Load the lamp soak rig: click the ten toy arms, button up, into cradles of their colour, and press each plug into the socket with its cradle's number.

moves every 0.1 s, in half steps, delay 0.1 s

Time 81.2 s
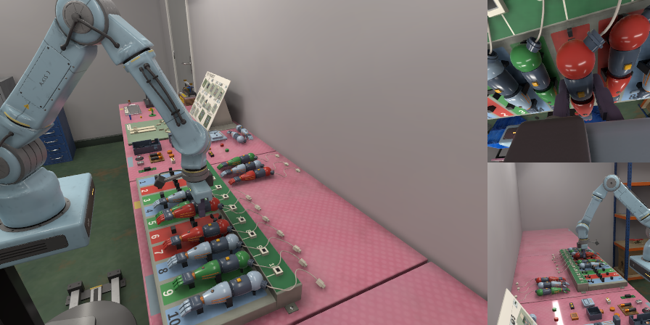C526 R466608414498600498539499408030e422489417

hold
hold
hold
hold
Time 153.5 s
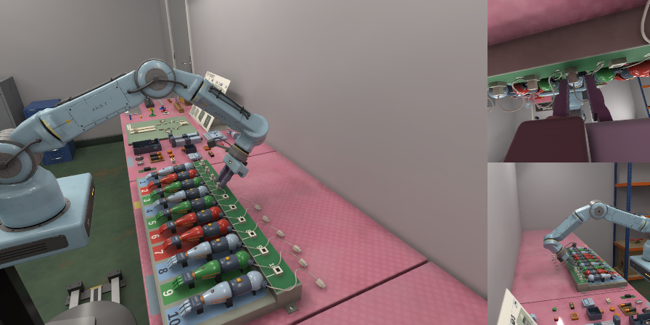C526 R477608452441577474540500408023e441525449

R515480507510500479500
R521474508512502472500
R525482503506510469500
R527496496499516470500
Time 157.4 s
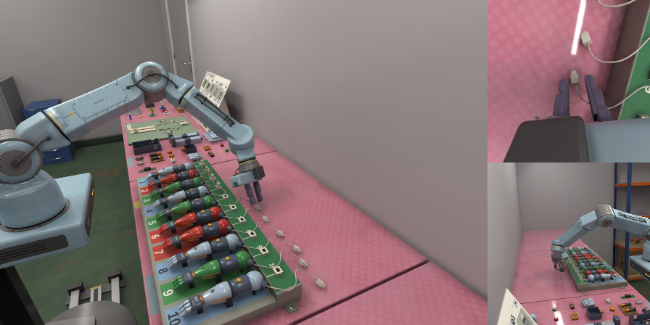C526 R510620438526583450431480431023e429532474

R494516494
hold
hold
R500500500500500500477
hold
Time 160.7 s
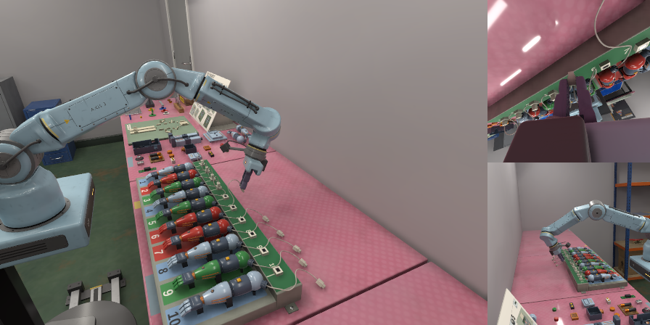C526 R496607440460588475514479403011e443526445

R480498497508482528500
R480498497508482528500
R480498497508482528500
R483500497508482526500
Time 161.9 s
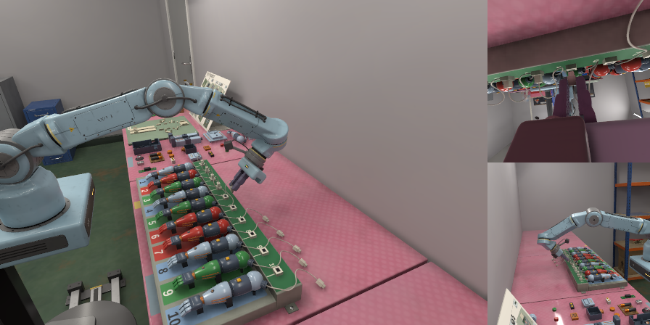C526 R488606439436571472541501409011e447537443

R480500491499500499500
R480502491
R485504493
R492504494
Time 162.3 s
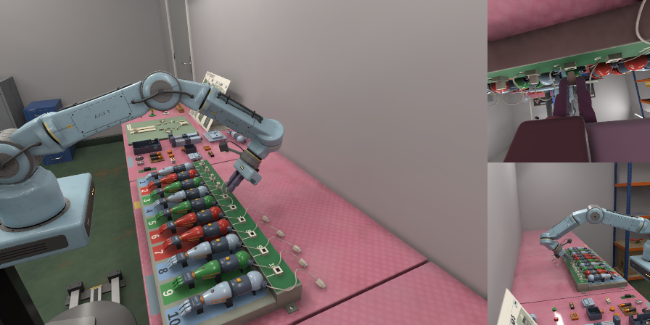C526 R484606437436571472541500409011e445532443

R497506497
R500508500
R500510500
R500510500
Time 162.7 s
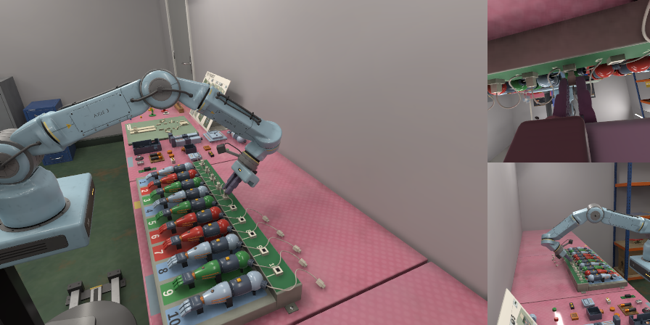C526 R483608436436571472541500409011e445531443

R499514499
R496518498
R497518497
R494514497
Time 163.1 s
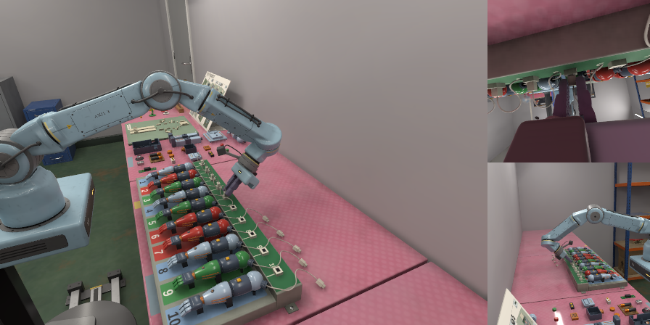C526 R483609437436571471541500409011e446532443

hold
R494516497
hold
hold
R497506497500500500500
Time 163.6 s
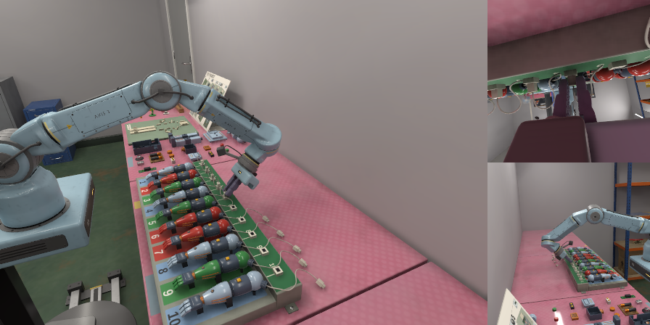C526 R483609437436571471541499409010e446532443

R500500500
R500498500
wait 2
R500498500500500500512
hold
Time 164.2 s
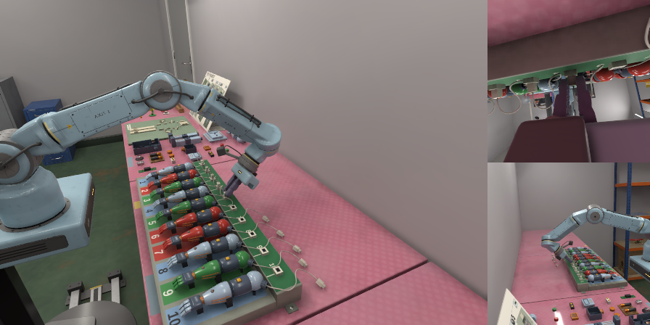C526 R483609437436571471541500409010e445532443

hold
hold
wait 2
R500498503
R500496506
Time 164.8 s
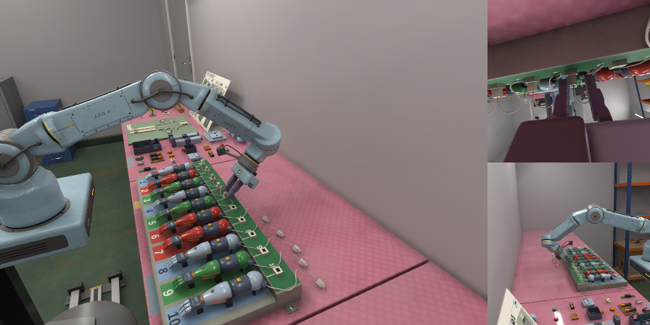C526 R483609437436571471541500409023e445532443

R504494507503500494500
R508490506505500487500
R514482506509500480500
R521476510512500475500
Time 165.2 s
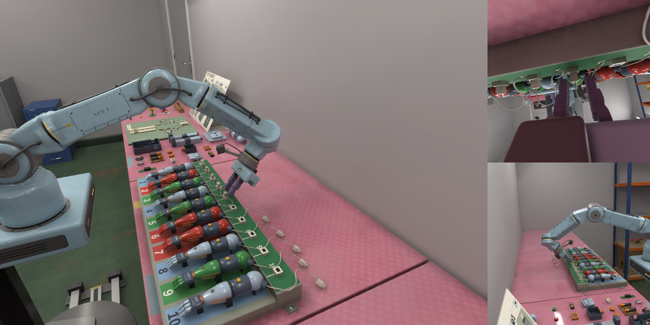C526 R484608438439575473540499409023e444529443

R522470512508506470500
R522468512502512470500
R522468509496518473500
R521470508492520474500
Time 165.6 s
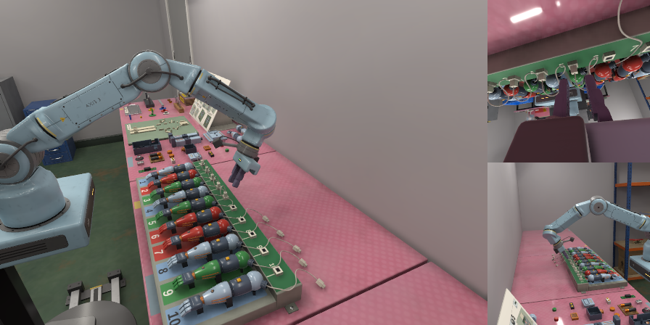C526 R489601440456587479536496407023e440518442

R518470508492520474500
R515472507493520479500
R514478503495516483500
R511486503497510489500
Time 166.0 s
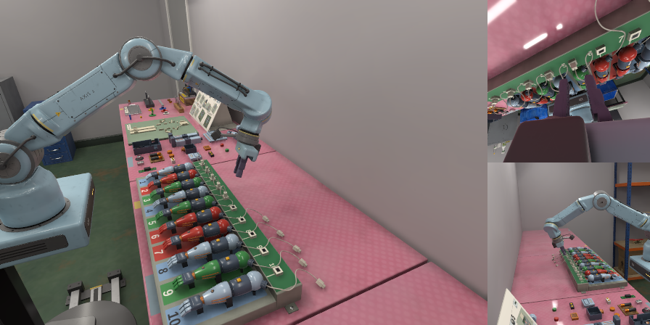C526 R493595441469593479519485403023e436512444

R504492502497504494500
hold
hold
hold
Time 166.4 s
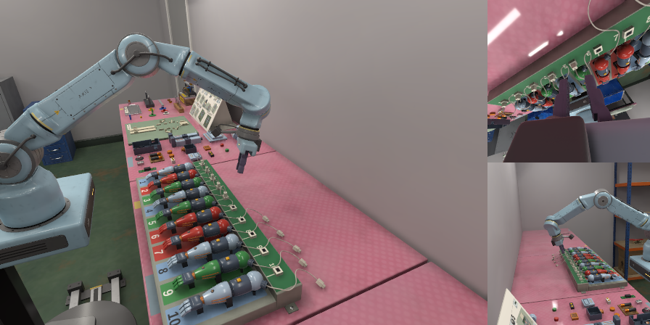C526 R494593442473594479514482403023e434510445

B501499500
B501494500
B500485500
B500474500
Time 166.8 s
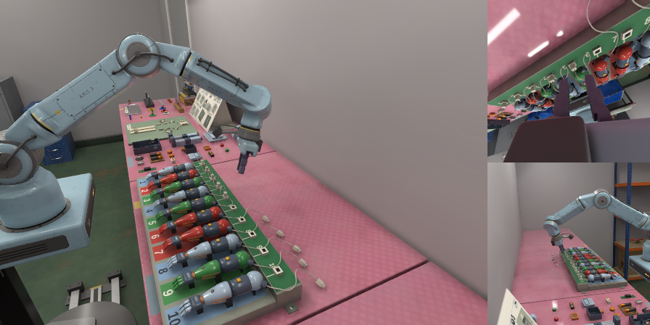C526 R495593441473594478514482403023e435510444

B501463500
B501455501
B501448501
B501442500
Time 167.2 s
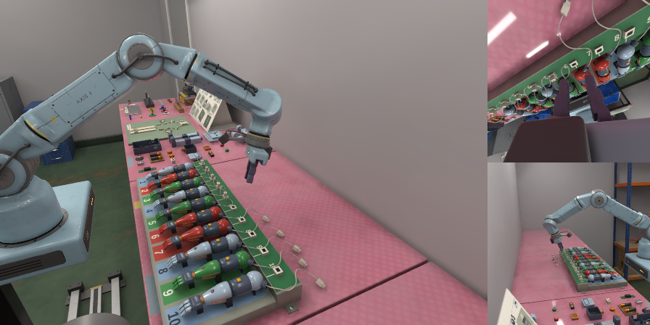C526 R502593425473594478514482403023e441510430

B501438500
B501437501
B501437501
B501439500
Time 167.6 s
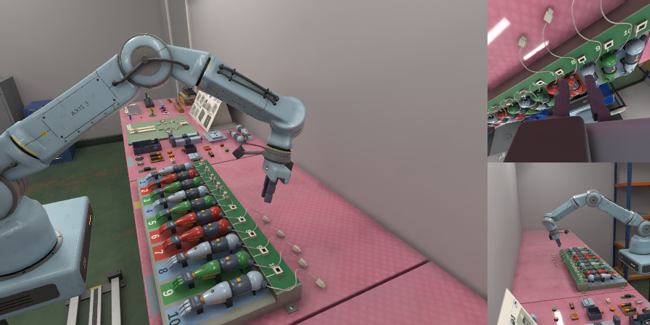C526 R513593400473594478515482403023e452510406

B501442500
B501448501
B501455501
B500464500
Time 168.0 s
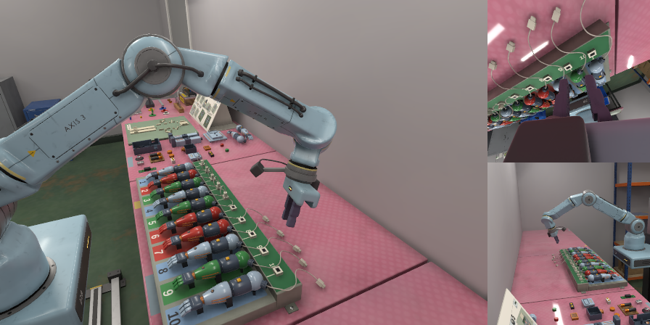C526 R523593378473594479515482403023e462510383

B500474500
B501485500
B500494500
hold
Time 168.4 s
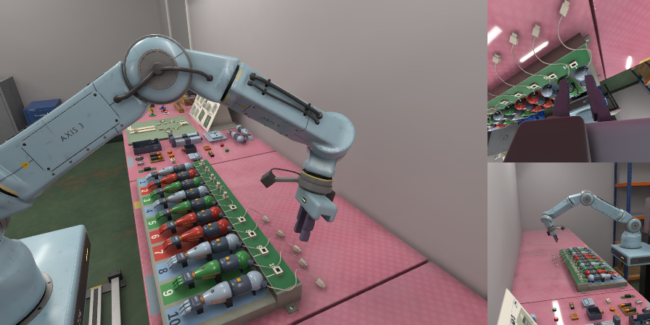C526 R527593369473594479515482403023e467510372

hold
hold
hold
hold
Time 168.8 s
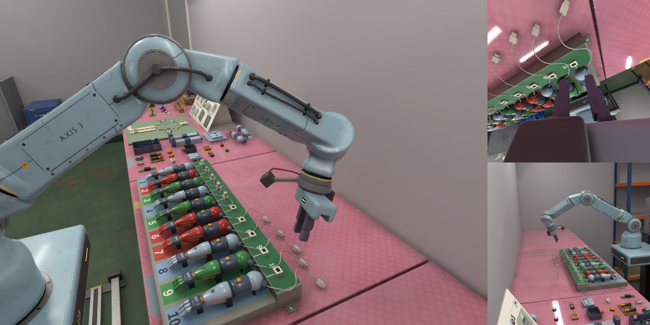C526 R527593369473594478515482403023e467510372

R500502503
R497506514499504496500
R494510528496510490500
R489518549493516484500
R486524566489522480500
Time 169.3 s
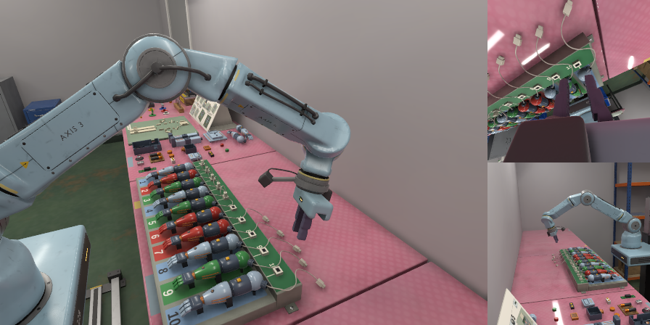C526 R526594372476594478511480403023e466510374

R484528576489524477500
R484528576488524476500
R484528573488524476500
R484530579489526474500
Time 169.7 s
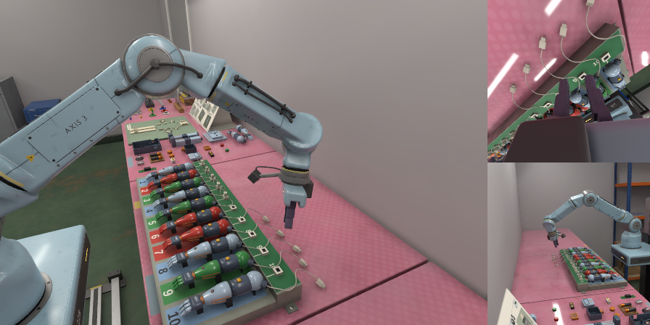C526 R523600387487595473490472405023e460511387

R484530579489526474500
R484532576488526476500
R482532577488526476500
R483532575488524476500
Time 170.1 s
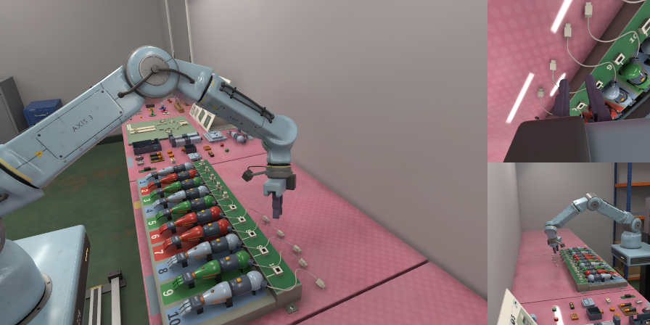C526 R520607405499594466466467412023e453518402

R483532572491524476500
R484532567491522479500
R489524552492516483500
R492516535495512489500
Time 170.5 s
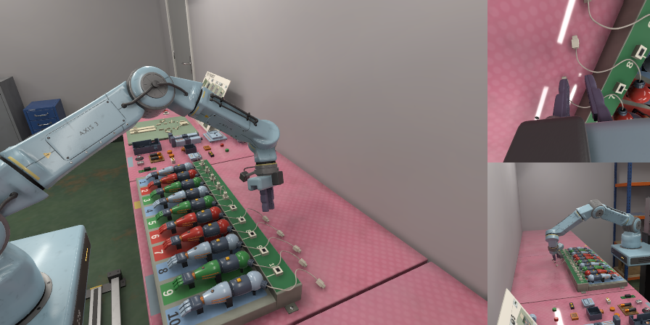C526 R517614420508590457445468423023e445529416

R495506515
R500504503
hold
R500500500
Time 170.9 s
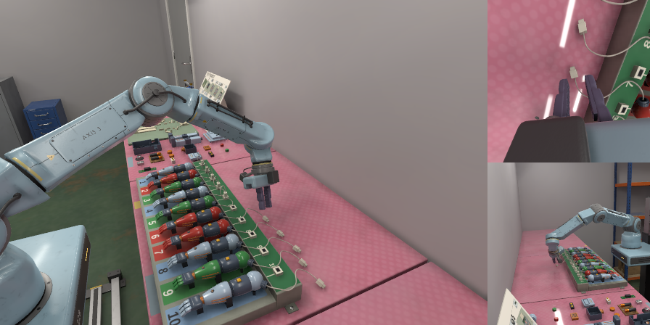C526 R516616425511588454439469427023e444534419

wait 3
R500498503
hold
R500500500
hold
